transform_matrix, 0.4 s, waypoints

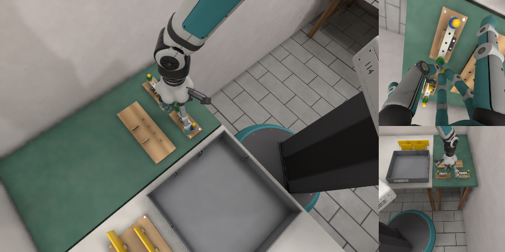R 584 -83 861, 1 0 -100, 99 10 1, 6, tips 0 -11 147, 97 -31 142, 7 9 147, -6 9 147, -100 -33 140. Camera 560 228 1458, -3 -37 -93, -100 -1 4
matrix: -0.101 0.995 0.006 0.584 0.995 0.101 -0.002 -0.083 -0.003 0.006 -1.000 0.861; gripper: 0.006; thumb: 0.000 -0.011 0.147; index: 0.097 -0.031 0.142; middle: 0.007 0.009 0.147; ring: -0.006 0.009 0.147; little: -0.100 -0.033 0.140

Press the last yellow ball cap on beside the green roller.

matrix: -0.086 0.996 0.000 0.576 0.996 0.086 -0.002 -0.084 -0.002 0.000 -1.000 0.859; gripper: 0.000; thumb: 0.000 -0.004 0.144; index: 0.099 -0.032 0.140; middle: 0.003 0.005 0.144; ring: -0.003 0.003 0.144
